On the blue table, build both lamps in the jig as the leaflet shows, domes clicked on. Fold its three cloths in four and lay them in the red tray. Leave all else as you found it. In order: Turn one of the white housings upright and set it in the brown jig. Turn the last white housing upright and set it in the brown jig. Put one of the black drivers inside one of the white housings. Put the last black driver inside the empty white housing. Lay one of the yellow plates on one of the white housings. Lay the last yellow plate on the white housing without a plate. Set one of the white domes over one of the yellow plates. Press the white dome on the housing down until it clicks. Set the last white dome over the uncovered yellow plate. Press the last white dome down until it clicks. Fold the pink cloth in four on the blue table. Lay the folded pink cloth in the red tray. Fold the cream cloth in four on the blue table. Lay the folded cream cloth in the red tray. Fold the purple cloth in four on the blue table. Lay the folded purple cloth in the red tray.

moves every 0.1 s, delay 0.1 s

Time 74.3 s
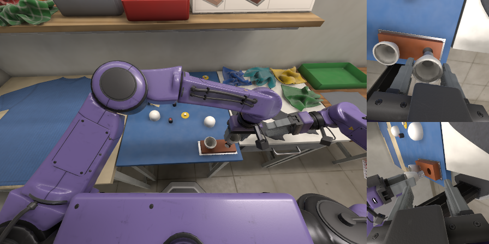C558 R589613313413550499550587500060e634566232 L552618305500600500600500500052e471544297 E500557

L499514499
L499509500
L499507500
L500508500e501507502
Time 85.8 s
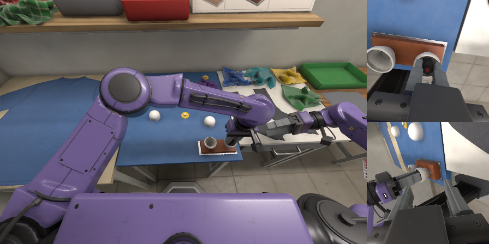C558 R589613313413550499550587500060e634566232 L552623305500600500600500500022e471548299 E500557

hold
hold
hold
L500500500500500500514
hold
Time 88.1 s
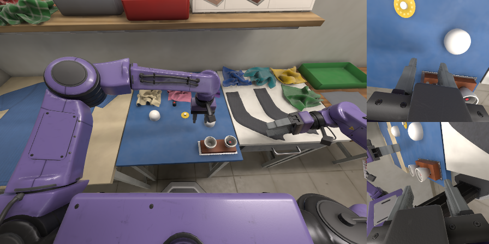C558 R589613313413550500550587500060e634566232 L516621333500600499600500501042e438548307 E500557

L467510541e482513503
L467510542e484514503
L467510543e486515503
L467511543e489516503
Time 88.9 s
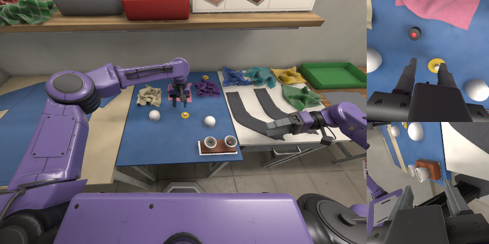C558 R589613313413550500550587500060e634566232 L493628362500600499600500501042e430558309 E500557

L479506527
L485505519e501510502
L492503510
hold
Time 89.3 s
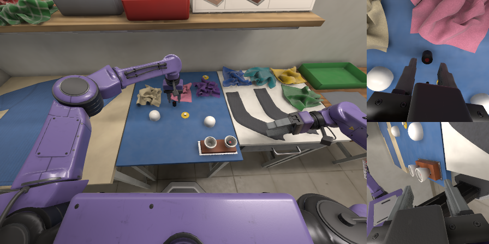C558 R589613313413550500550587500060e634566232 L487630370500600499600500501042e431561309 E500557

hold
L500500500
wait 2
L500505500
L500510501
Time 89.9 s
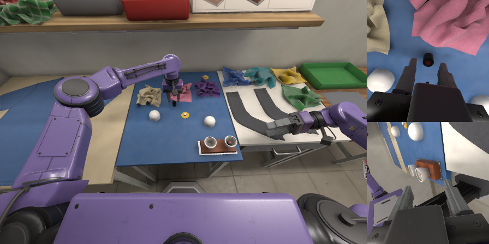C558 R589613313413550499550587500060e634566232 L487630370500600500600500501042e431561309 E500557

L501515501
L501515501
L501511501
hold
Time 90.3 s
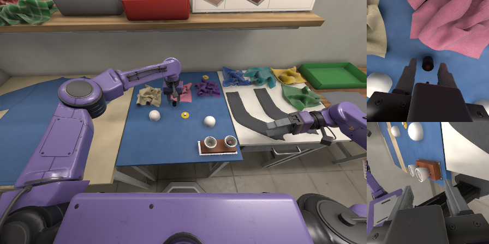C558 R589613313413550499550587500060e634566232 L487634371500600500600500501042e432563310 E500557

hold
hold
L500500499500500500497
hold
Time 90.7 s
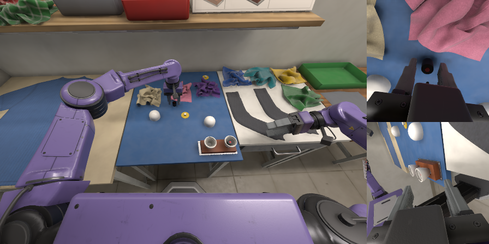C558 R589613313413550499550587500060e634566232 L487636371500600500600500501041e432564310 E500557

L500500500500500500497
L500499500500500500497
L500500500500500500497
L500500500500500500497
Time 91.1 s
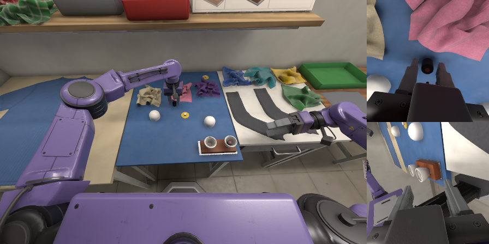C558 R589613313413550499550587500060e634566232 L487636371500600500600500501035e432564310 E500557

L500500500500500500497
L500500500500500500497
L500500500500500500497
L500500500500500500497
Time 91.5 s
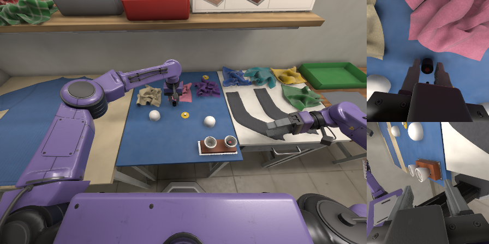C558 R589613313413550499550587500060e634566232 L487636371500600500600500501029e432564310 E500557

L500500500500500500497
L500500500500500500497
L499500500500500500497
L499499500500500500497
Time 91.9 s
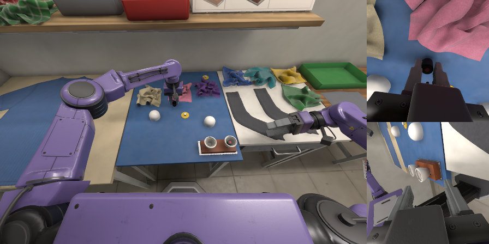C558 R589613313413550499550587500060e634566232 L487636371500600500600500501023e432564310 E500557

hold
L500499500500500500497
hold
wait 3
L500494499
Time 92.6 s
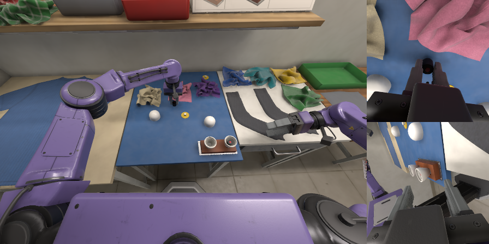C558 R589613313413550499550587500060e634566232 L487636371500600500600500501022e432564310 E500557

L500486497
L502477493501501499500e491489498
L505472487
L514475475
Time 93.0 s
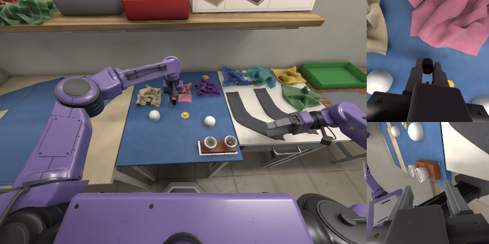C558 R589613313413550499550587500060e634566232 L487631369500600500600500500022e431561309 E500557

L522480465
L528486456e498482496
L529488454e499484496
L530488453e503485497
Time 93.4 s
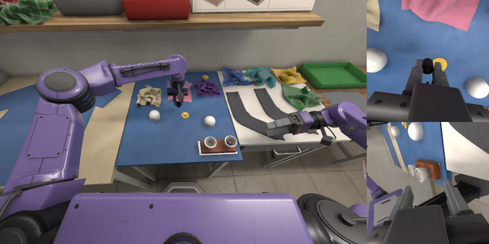C558 R589613313413550499550587500060e634566232 L495624357500600501600500500022e428554308 E500557

L529488453e507484497
L530488453e510483496
L530487453e512483496
L530487453e515483496
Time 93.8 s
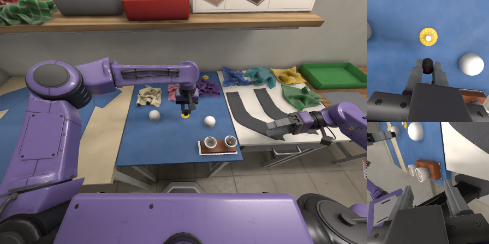C558 R589613313413550499550587500060e634566232 L505620341500600501600500500022e430549306 E500557

L530487454e517485496
L529489454
L530490454
L530493453e524486494
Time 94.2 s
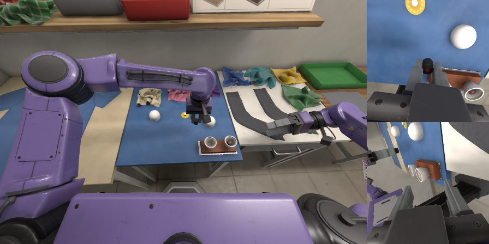C558 R589613313413550499550587500060e634566232 L516615324500600501600500500022e435543305 E500557

L530497453e526489494
L527500457e525493495
L523503463e523495495
L516506476e516499498
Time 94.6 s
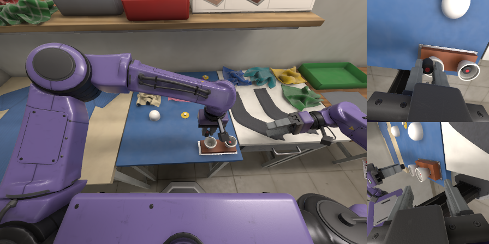C558 R589613313413550499550587500060e634566232 L527614307500600501600500500022e446538302 E500557

L509509486
L503508495
hold
hold
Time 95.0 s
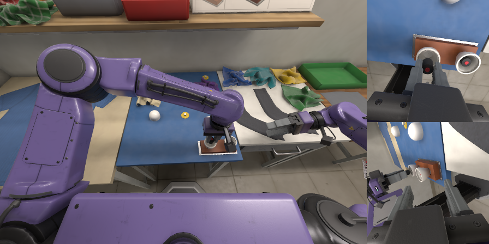C558 R589613313413550499550587500060e634566232 L530617304500600501600500500022e449539302 E500557

hold
L500502501
L500504501
L500507501
L500509501499500500500
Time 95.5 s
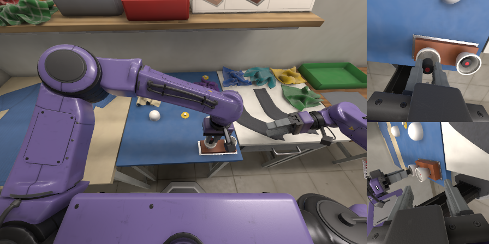C558 R589613313413550499550587500060e634566232 L530618304500600501600500500022e449539302 E500557

L500511501
L500511501
L500509501
L500507500
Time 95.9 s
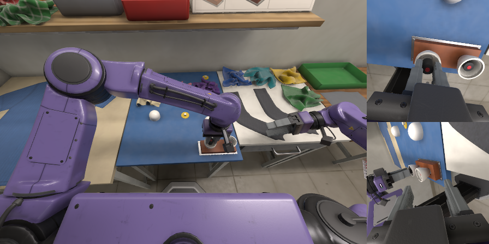C558 R589613313413550499550587500060e634566232 L530622304500600500600500500022e450541303 E500557

L500504500
hold
hold
hold
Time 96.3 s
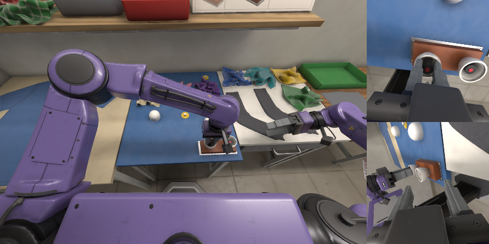C558 R589613313413550499550587500060e634566232 L530623304500600500600500500022e450541303 E500557

L500500500500499500514
hold
hold
hold
hold
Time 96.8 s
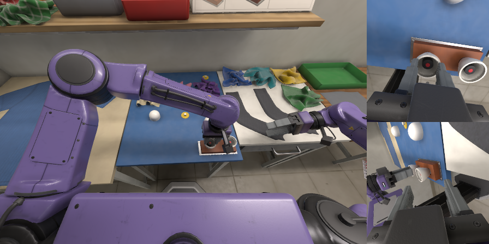C558 R589613313413550499550587500060e634566232 L530623304500600500600500501036e450541303 E500557

hold
hold
L498495502e497501501
L496490506500501500500e494500501
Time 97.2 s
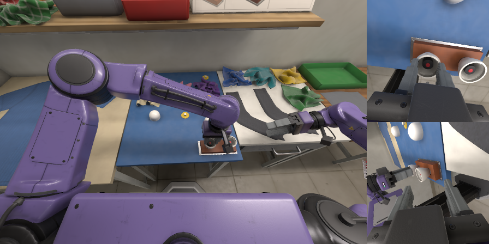C558 R589613313413550499550587500060e634566232 L530623304500600500600500501036e450541303 E500557

L490489515e488500502
L484492524e484501502
L477498534e479505504
L473502541e476509505
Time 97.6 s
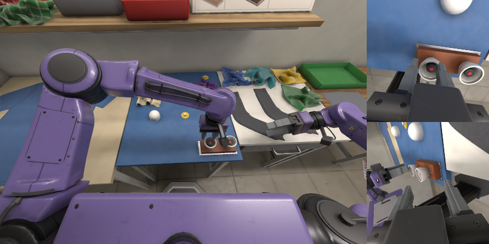C558 R589613313413550500550587500060e634566232 L525620312500600500600500500036e444542304 E500557

L471505545e476511506
L470506546e479513506
L472509546e481514505
L474513546e485517505
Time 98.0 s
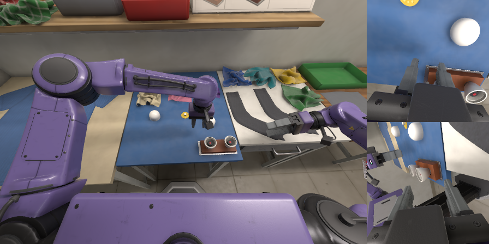C558 R589613313413550500550587500060e634566232 L516622325500600499600500500036e438545306 E500557

L476517546e490519506
L478519546e494521506
L480520542e496520505
L483519537e498519504
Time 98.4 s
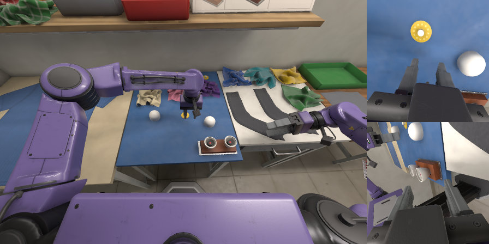C558 R589613313413550500550587500060e634566232 L508627342500600499600500500036e434551308 E500557

L487514528e500513503
L491510521e501510502
L495505512e501505501
Le499503500
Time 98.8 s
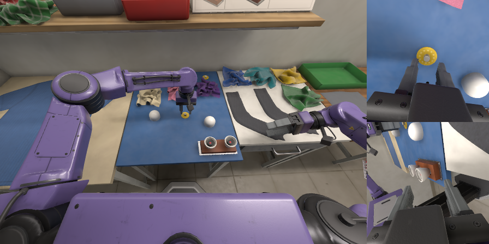C558 R589613313413550500550587500060e634566232 L503632352500600499600500500036e434557309 E500557

hold
hold
hold
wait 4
L500506500
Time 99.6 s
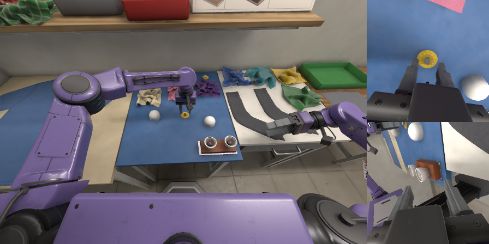C558 R589613313413550499550587500060e634566232 L503632352500600500600500500036e434558309 E500557

L500512500501500501500
L499517500
L499517500
L499512500
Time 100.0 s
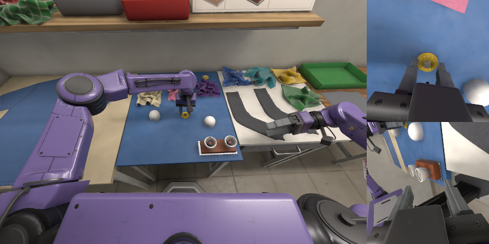C558 R589613313413550499550587500060e634566232 L503637352499600500600501500036e434559309 E500557

hold
hold
hold
L500500500500499500497
hold
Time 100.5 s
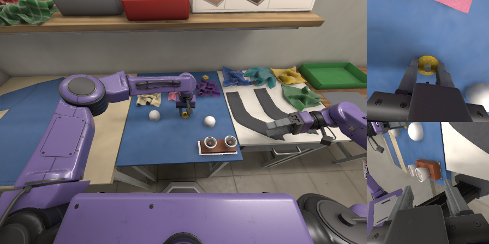C558 R589613313413550499550587500060e634566232 L503639352499600501600501500035e435560310 E500557

L500500500500500500497
hold
L500500499500500500497
hold
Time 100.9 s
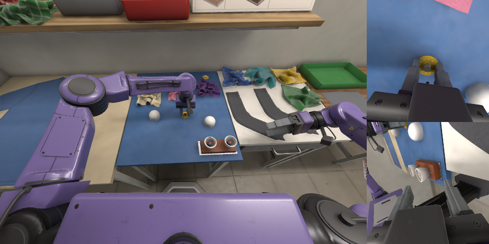C558 R589613313413550499550587500060e634566232 L503639352499600500600501500027e435560309 E500557

L499500500500500500497
hold
L499499500500500500497
hold
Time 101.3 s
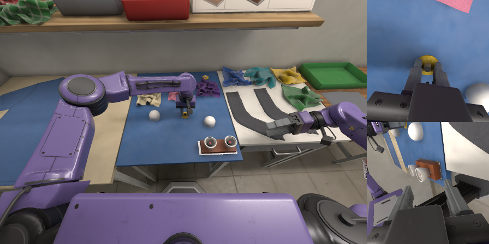C558 R589613313413550499550587500060e634566232 L503639352499600500600501500021e435560309 E500557

L500500500500500500497
L500500500
L500500500500500500497
hold
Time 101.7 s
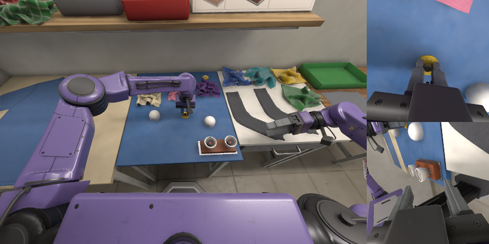C558 R589613313413550499550587500060e634566232 L503639352499600500600501500015e435560309 E500557

L500500500500500500497
hold
L500500500500500500497
hold
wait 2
